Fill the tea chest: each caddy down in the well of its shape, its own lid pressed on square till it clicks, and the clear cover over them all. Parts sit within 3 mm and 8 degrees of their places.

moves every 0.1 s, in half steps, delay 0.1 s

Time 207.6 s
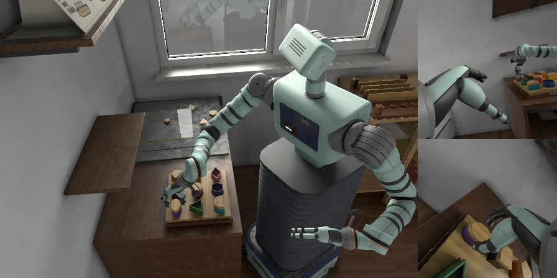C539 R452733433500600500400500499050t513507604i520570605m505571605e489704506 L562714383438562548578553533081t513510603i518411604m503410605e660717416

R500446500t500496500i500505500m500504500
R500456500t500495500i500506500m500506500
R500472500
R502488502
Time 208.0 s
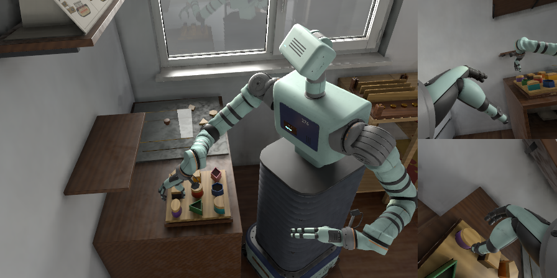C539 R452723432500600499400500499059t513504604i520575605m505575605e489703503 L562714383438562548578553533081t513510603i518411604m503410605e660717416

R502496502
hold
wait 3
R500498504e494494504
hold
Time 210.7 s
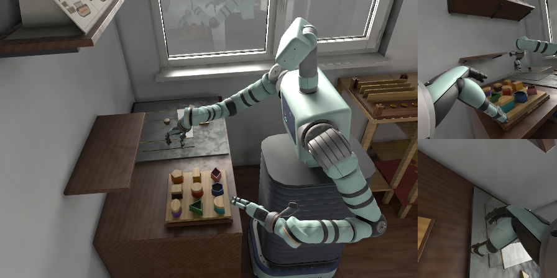C539 R448722509500600499412500548062t513502604i520577605m505577605e514702553 L519714412470562573584553490081t513510603i518411604m503410605e620717392

hold
R511494519500502500500
R520490541500506500500
R530490564500510500500
R539494583500514500500
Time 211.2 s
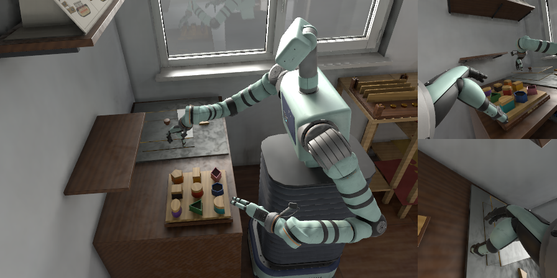C539 R450722513500600499413500550062t513502604i520577605m505577605e516704556 L519714412470562573584553490081t513510603i518411604m503410605e620717392

R546498601500516500500e550516563
R551500613502518500500e558510574
R553502617502520500500
R553506617500520498500
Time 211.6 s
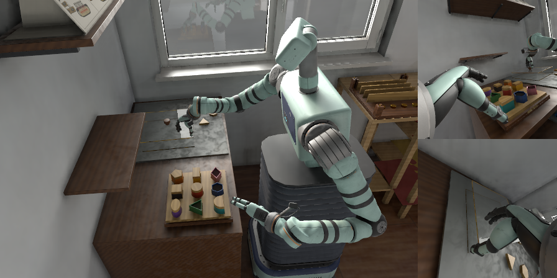C539 R459721535499600499420500560062t513502604i520577605m505577605e527707570 L519714412470562573584553490081t513510603i518411604m503410605e620717392

R553510617500518498500
R553512617502518498500
R553514617502520498500
R551516615502520500500e582472561
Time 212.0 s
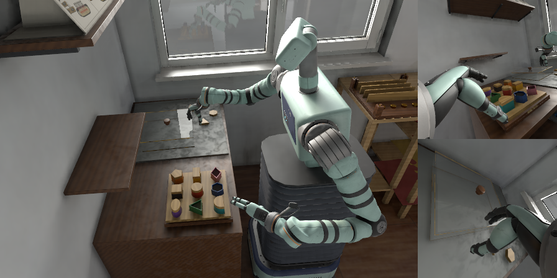C539 R470724561500600499429500570062t513502604i520577605m505577605e544707585 L519714412470562573584553490081t513510603i518411604m503410605e620717392

R551522613502518500500
R551526613502518500500
R551528611502518500500
R550530607500518500500
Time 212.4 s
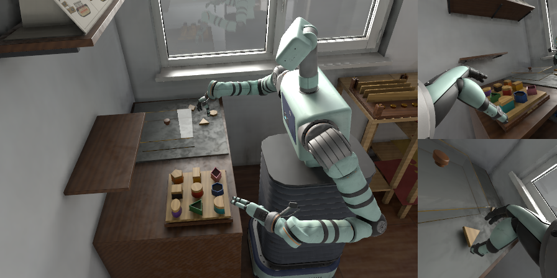C539 R481729587500600499440500580062t513502604i520577605m505577605e563700597 L519714412470562573584553490081t513510603i518411604m503410605e620717392

R544532593500516500500
R536532572502512500500
R521534545502508500500
R511530521
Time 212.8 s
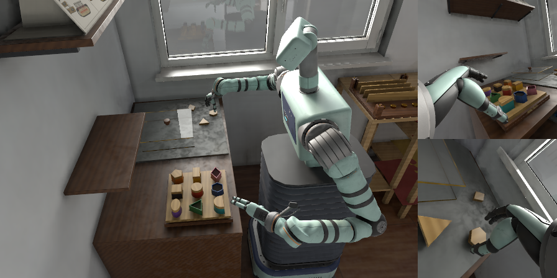C539 R490737608500600499449501586062t513502604i520577605m505577605e576697601 L519714412470562573584553490081t513510603i518411604m503410605e620717392

R506516504
hold
R502498498
hold
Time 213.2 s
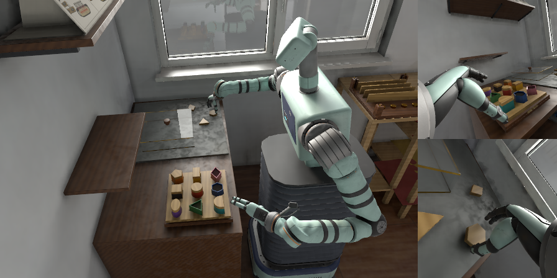C539 R491742610500600500451500587062t513502604i520577605m505577605e578698600 L519714412470562573584553490081t513510603i518411604m503410605e620717392

hold
R500502498
R500508498502502498500
R502512498
R502516498
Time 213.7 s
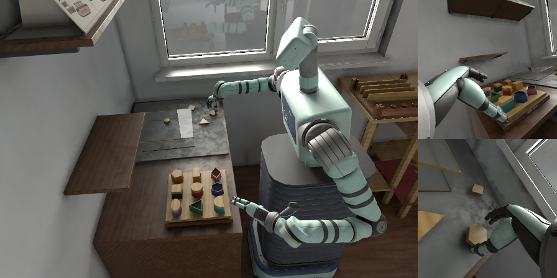C539 R491743610500600500451500587062t513502604i520577605m505577605e577699600 L519714412470562573584553490081t513510603i518411604m503410605e620717392

R500514498
R500512498t500504500i500496500m500497500
R502508498t500510500i500491500m500491500
Rt500513500i500487500m500488500
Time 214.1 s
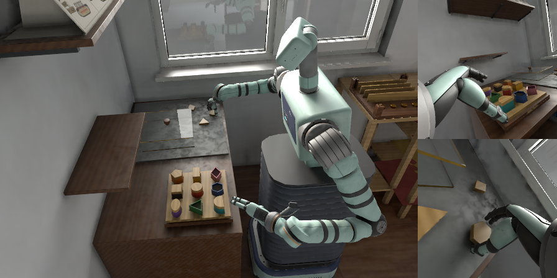C539 R491747610501600501452500587061t513503604i520576605m505576605e577700599 L519714412470562573584553490081t513510603i518411604m503410605e620717392

R502498500t500512500i500488500m501488500
Rt500504500i499498500m500499500
Rt501518497i499493499m500495498
Rt503533491i498486497m499488496
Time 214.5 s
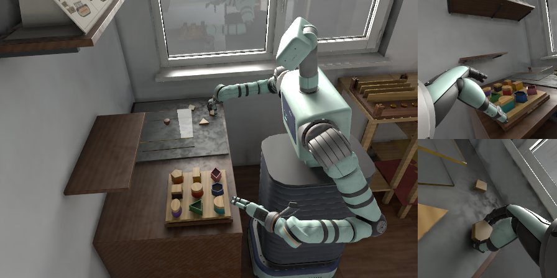C539 R491748610501600501452500587044t513510605i520567605m505568605e577700599 L519714412470562573584553490081t513510603i518411604m503410605e620717392

R502494498t503538487i498482496m500483495
R498478492500496500500i498481496
R495462480500490500500t504538486i498478495m500480494
R489458447500480500500m499480494e493486510
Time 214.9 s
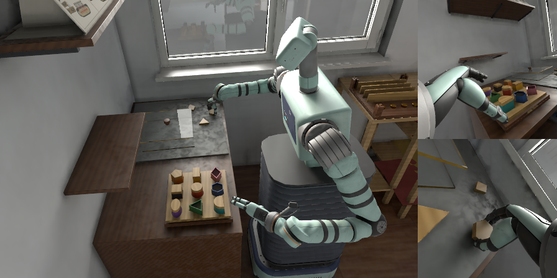C539 R491745609501600501449500586041t513513604i520567605m506568605e577700599 L519714412470562573584553490081t513510603i518411604m503410605e620717392

R483460417500468500500
R480464395500458500500
R479468379498452500500t503536488i498479496m500481495
R480474371498450500500t503535488i499480496m500482495
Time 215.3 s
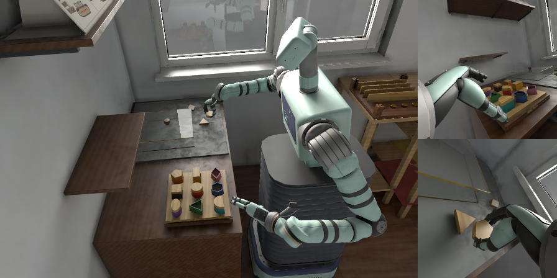C539 R487737590500600501429499570041t513513604i520567605m505567605e574698600 L519714412470562573584553490081t513510603i518411604m503410605e620717392

R482476369498448500500t503534489i499481496m500483495
R486478369498448500500t503532490m499484496
R490478369498448500500t502531491i498483497
R492478367498448500500t502530491m499485496
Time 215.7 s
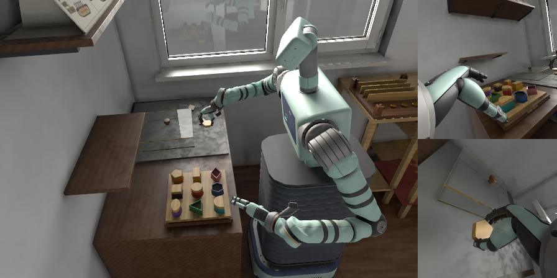C539 R483733561500600501407500538041t513513605i521567605m505567605e565701597 L519714412470562573584553490081t513510603i518411604m503410605e620717392

R496482368498446500500
R498484368496446500500t502529492i498484497
R502484368496448500500t502530491i498483497
R506484366498448500500t503531491m500484496
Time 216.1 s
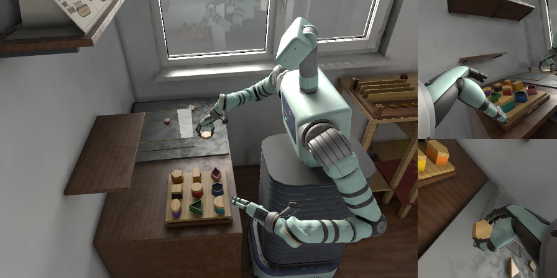C539 R483730532500600501400500499041t513513604i520567605m505567605e552706590 L519714412470562573584553490081t513510603i518411604m503410605e620717392

R508484366498446500500
R510486366498446500500t503533489i499481496
R514488369498446500500
R518490369498446500500
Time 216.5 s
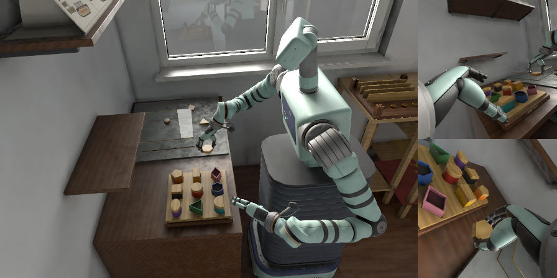C539 R485727503500600501409500459041t513513604i520567605m506567605e537709577 L519714412470562573584553490081t513510603i518411604m503410605e620717392

R522490369498448500500
R526492369498448498500
R526494373498450500500t502532490i498482496
R527500387498454500500
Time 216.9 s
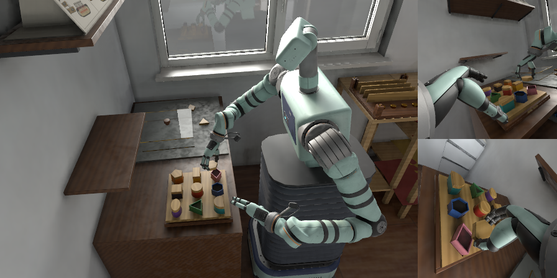C539 R490726474500600501431501427041t513513604i521567605m506567605e524710560 L519714412470562573584553490081t513510603i518411604m503410605e620717392

R524506407498462500500
R516516439496476500500
R510524471496488500500
R505516490498494500500
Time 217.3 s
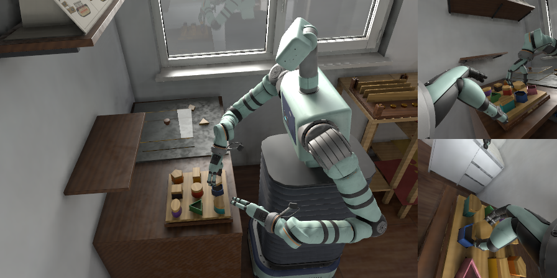C539 R494729457500600501450501413041t513513604i521567605m506567605e518709546 L519714412470562573584553490081t513510603i518411604m503410605e620717392

hold
hold
hold
R502500502
R504504502
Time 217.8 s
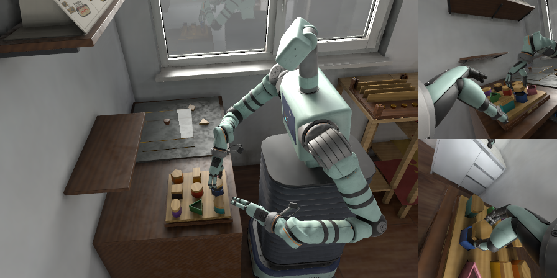C539 R494731456500600500452500412041t513513604i521567605m506567605e519710545 L519714412470562573584553490081t513510603i518411604m503410605e620717392

R504506502500500502500
R502506502
R502506502
R502508502
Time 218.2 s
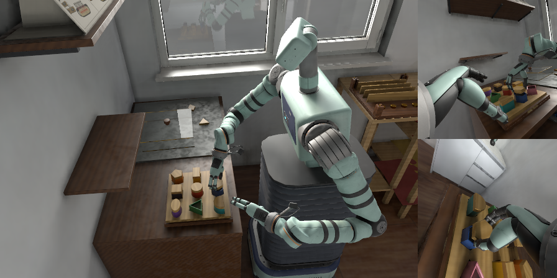C539 R494733456500600500452500412041t513513604i521567605m506567605e520711545 L519714412470562573584553490081t513510603i518411604m503410605e620717392

R502508502
R502508500t504532490m499484495
R502508500
R502506502
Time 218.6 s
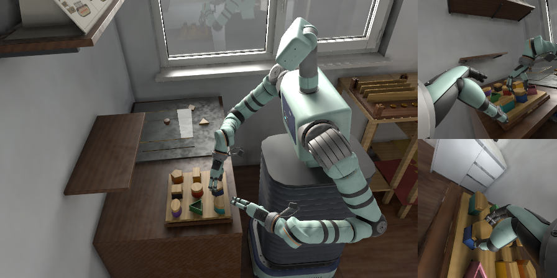C539 R494736456500600500452500412041t513513604i521567605m506567605e521712546 L519714412470562573584553490081t513510603i518411604m503410605e620717392

R502506502
R502510502
R502512502t503534490m499484496
R502516502
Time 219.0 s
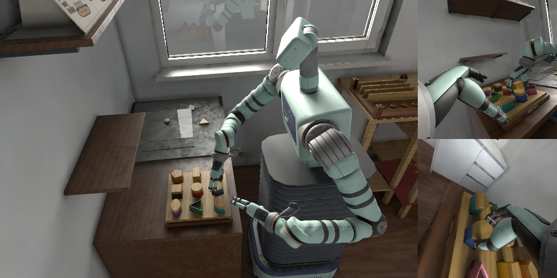C539 R494737456499600500452500412041t514513604i520566605m505567605e522712546 L520714412470562573584553490081t513510603i518411604m503410605e620717392

R502516502
Rt502535489i498482497m500484496
hold
hold
R502506502t501518497i499491499m500492499
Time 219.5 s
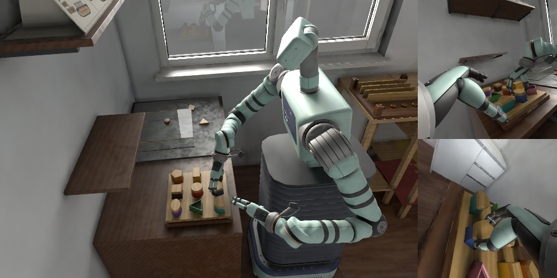C539 R494737456499600499452499412041t513513604i520566605m505566604e522712546 L520714412470562573584553490081t513510603i518411604m503410605e620717392

R502500502t501500500i501500500m500499500
R502500502t500499500i500501500m500501500
R502498502t500499500i500501500m500501500
Rt500499500i500502500m500502500
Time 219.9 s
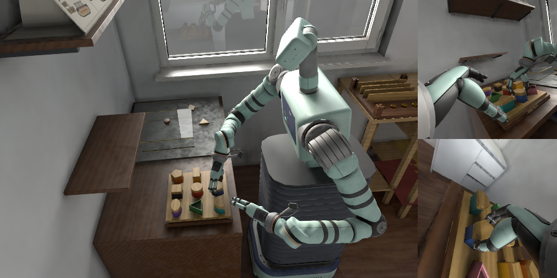C539 R494737456500600500452500412045t513510605i520568605m505568605e522712546 L519714412470562573584553490081t513510603i518411604m503410605e620717392

R502490502t500498500i500502500m500502500
R502474504t500491499i500508500m500509500
R499460512500502500500t500492500i500508500e492492502
R494458540500508500500t500495500i500505500m500505500
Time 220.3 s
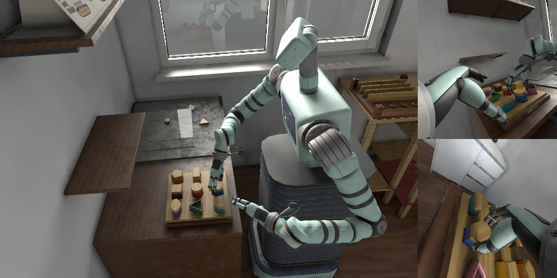C539 R494734457500600500452500413056t513505604i520573605m505574605e521711546 L519714412470562573584553490081t513510603i518411604m503410605e620717392

R488462571500516500500t500501500i500499500m501500500
R482472601500522500500t500510500i500494500m500495500
R479484621500526500500t500502500i500498500m500498500
R476490629500528500500t500508500i500496500m500496500
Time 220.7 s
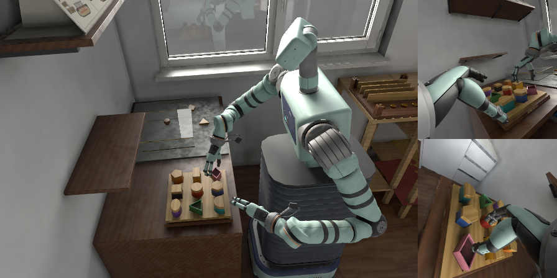C539 R491727474499600500440499420054t513507604i520573605m505574605e522709557 L519714412470561573584553490081t513510603i518411604m503410605e620717392

R476490629502528500500t499499500i500500501m500499500e546482593
R476492627502526498500i500500501e551478587
R476494627502526498500i500501500
R476494627502528500500t500498500
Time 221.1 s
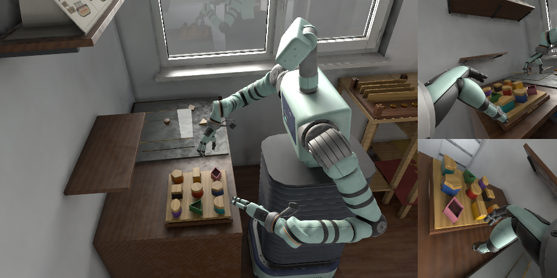C539 R485725502500600500425500433052t513508605i520572606m505572605e532705578 L519714412470562573584553490081t513510603i518411604m503410605e620717392

R476496627502528500500
R476496627500528500500e562466560
R476496627500528500500e561468550
R476498625502528500500e556468541
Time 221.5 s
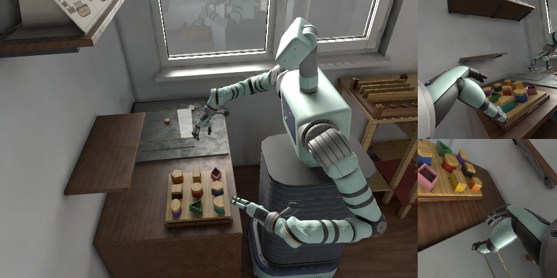C539 R479724530500600499413500451053t513507605i520573606m505572605e545697594 L519714412470562573584553490081t513510603i518411604m503410605e620717392

R476498627502528500500e550468535
R476500625502528500500e544472529
R476500625502528500500e535476520
R476502627502528500500e529480516
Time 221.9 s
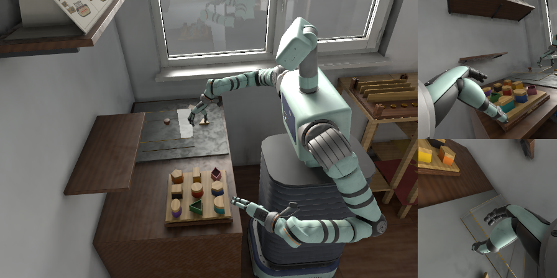C539 R473725558500600499405500470053t513506605i520573606m505572605e556690602 L519714412470562573584553490081t513510603i518411604m503410605e620717392

R476502625502528500500e521486511
R476502625502528500500
R476504625502528502500
R478506625502528502500
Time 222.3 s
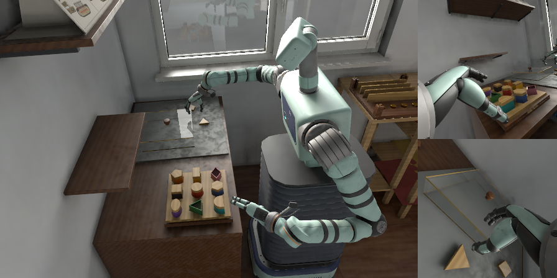C539 R467725586500600499400500491053t513506605i520573606m505572605e561686605 L519714412470562573584553490081t513510603i518411604m503410605e620717392

R478508625502528500500
R477522621502526500500
R477536611502524500500
R482546593502522500500
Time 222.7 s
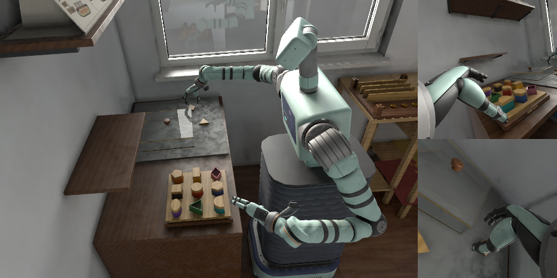C539 R461730613500600499401500511053t513506605i520573606m505572605e558685605 L519714412470562573584553490081t513510603i518411604m503410605e620717392

R487548573502518500500
R493542544504510500500
R497536518504506500500
R500520504
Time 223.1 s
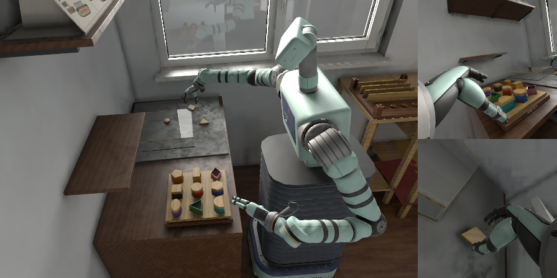C539 R458740627500600499402501521053t513506605i520573606m505572605e551689601 L519714412470562573584553490081t513510603i518411604m503410605e620717392

hold
R502498498
hold
R502498498
R502502498
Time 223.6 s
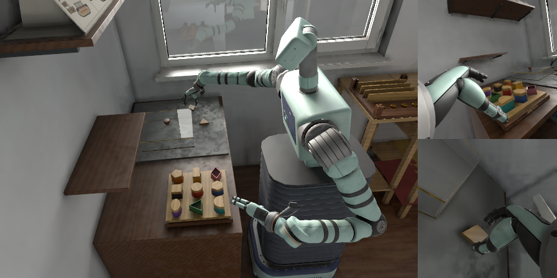C539 R458742628500600500402500522053t513506605i520573606m505572605e550690600 L519714412470562573584553490081t513510603i518411604m503410605e620717392

R502508496
R502512496500500502500
R502516498
R502516498
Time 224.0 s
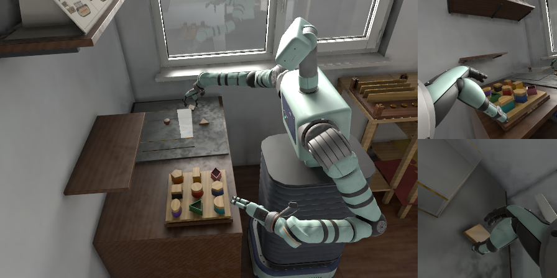C539 R458744627500600500402500522053t513506605i520573606m505572605e550691600 L519714412470562573584553490081t513510603i518411604m503410605e620717392

R500512498t500503500i500498500m500497500
R500506498t500508500i500492500m500492500
R502502498t500512500i500489500m500488500
Rt500511500i500488500m500488500
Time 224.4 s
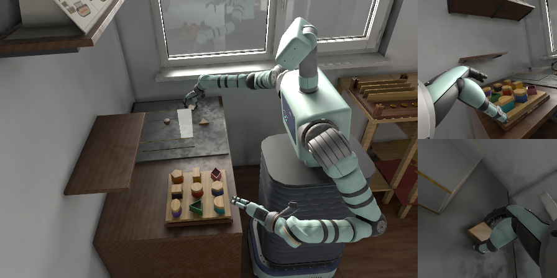C539 R458748627500600500402500522048t513509605i520570606m505569605e549693599 L519714412470562573584553490081t513510603i518411604m503410605e620717392

Rt500501500i500498500m500498500
Rt501513497i499495498m500495498
Rt503529492i498488497m500489496
Rt504537485i498482495m499483493
